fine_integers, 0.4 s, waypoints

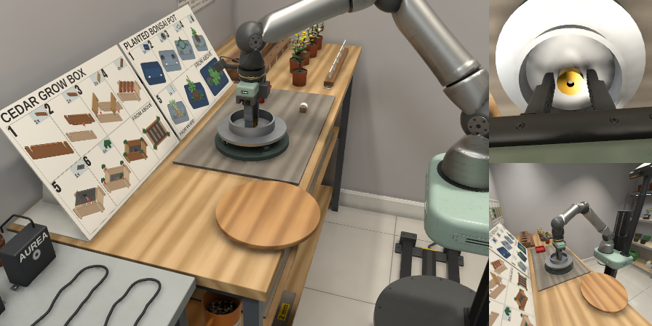R 604 100 73, 0 0 -100, 2 -100 0, 39. Base. Camera 257 1136 636, 28 -80 -53, -95 -33 -2
60422,9999,7327,-31400,-251,-39,3919,0,0,0

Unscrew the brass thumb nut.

60441,10057,7312,-30101,8963,-39,3919,2,-3,0
